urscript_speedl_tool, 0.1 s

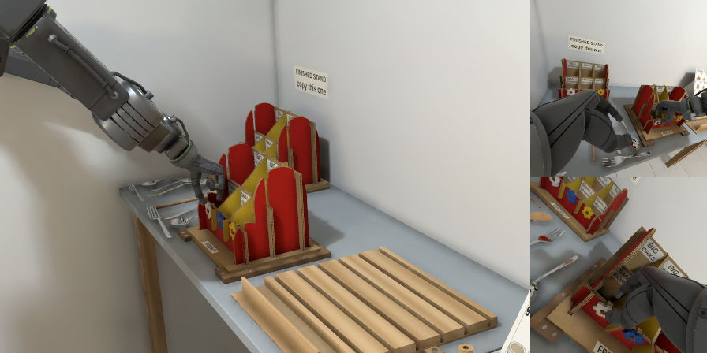R -154 530 1508, 4 100 1, 89 -4 45, 14, tips 13 21 105, 13 58 105, 5 37 60, -8 34 53, -18 33 48. L -358 389 1704, 31 60 -74, -91 -4 -42, 14, tips 13 -21 104, 13 -58 105, 6 -36 62, -8 -34 55, -18 -33 50. Base. Camera 612, -2 31 95, 100 6 0

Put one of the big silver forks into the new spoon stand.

speedl(in_tool([-0.096, 0.038, -0.103, -0.06, -0.15, -0.62]), a=5) # right
rq_move(211) # right
set_thumb([0.000, 0.000, 0.000]) # right
set_index([0.000, 0.000, 0.000]) # right
set_middle([0.000, -0.004, 0.011]) # right
set_ring([0.000, 0.000, 0.009]) # right
set_little([0.000, 0.000, 0.000]) # right
speedl(in_tool([0.000, 0.000, 0.000, 0.00, 0.00, 0.00]), a=5) # left
rq_move(211) # left
set_thumb([0.000, 0.000, 0.000]) # left
set_index([0.000, 0.000, 0.000]) # left
set_middle([0.000, 0.000, 0.000]) # left
set_ring([0.000, 0.000, 0.000]) # left
set_little([0.000, 0.000, 0.000]) # left
set_base([0.000, 0.000, 0.00])
